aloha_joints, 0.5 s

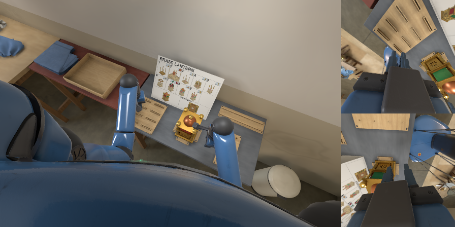R joints -22 -10 122 0 -109 110, 349 -108 201, 3 2 -100, -100 -3 -3, 33. L joints 13 4 104 0 -108 12, 450 298 189, 0 0 -100, 42 -91 0, 13. Torso joints 823. Base. Camera 91 16 948, 43 12 -89, 26 -97 0
[0.219, 0.077, 1.812, 0.001, -1.886, 0.218, 0.14, -0.375, -0.180, 2.121, 0.006, -1.903, 1.919, 0.35, 0.823, 0.000, 0.000, 0.000]

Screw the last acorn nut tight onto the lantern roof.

[0.219, 0.077, 1.812, 0.001, -1.885, 0.217, 0.14, -0.159, -0.209, 2.052, -0.001, -1.838, 1.832, 0.35, 0.823, 0.000, 0.000, 0.000]
